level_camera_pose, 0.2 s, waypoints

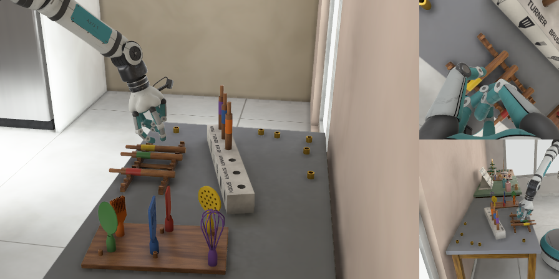R -149 598 1384, 32 95 -1, -19 5 -98, 37, tips 0 -22 147, -20 7 92, 17 23 147, -17 23 147, 13 7 123. Base. Camera 669, 0 41 91, 100 0 0
R463649596532595499481505402037t500500500i500500500m500500500r500500500l500500500 B500500500

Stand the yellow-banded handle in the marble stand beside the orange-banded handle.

R461650597534594496485501401037i501499502r499501501l501501499
